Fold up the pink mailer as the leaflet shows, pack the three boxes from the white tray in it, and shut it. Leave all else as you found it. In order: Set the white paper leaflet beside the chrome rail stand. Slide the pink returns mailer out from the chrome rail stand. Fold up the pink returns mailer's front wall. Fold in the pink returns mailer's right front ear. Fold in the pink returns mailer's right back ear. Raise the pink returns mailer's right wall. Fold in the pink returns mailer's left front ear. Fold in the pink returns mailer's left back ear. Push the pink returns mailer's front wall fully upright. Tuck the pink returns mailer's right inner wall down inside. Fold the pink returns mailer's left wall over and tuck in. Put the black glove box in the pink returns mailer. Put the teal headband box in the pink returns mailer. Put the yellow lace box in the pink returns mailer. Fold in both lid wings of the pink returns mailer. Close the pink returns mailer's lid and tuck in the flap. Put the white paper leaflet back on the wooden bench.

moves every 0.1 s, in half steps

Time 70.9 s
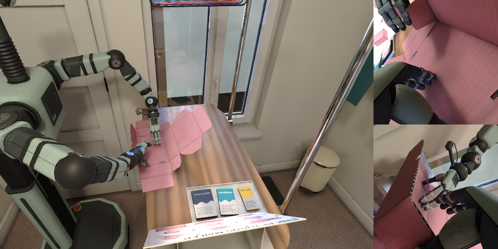C537 R454683434527589536494464593081t513489603i518589604m503590605r489590602e431604341 L457697478503600498479502598080t512511602i517412605m503411605r489410602e416594502

R502488536488482529500 Lt500498500
R497492539487482527500 Lt500497500m501504502
R488502553481478527500 Lt500497501
R475514566476478524500 Lt500496501
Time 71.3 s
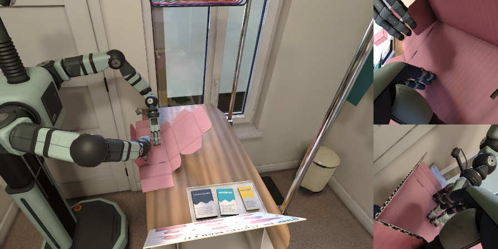C537 R451683444503596527486474596081t513489603i518589604m503590605r489590602e436599354 L457697478503600499479502598080t512510602i517412605m504410605r489410602e416594502

R467526566469486513500t499501500 Lt501495501
R459534554466496500500 Lt501494501
R458536537466500495500e508494583 Lt501494502
R465528517472500495500t501502501 Lt501495501m500506502
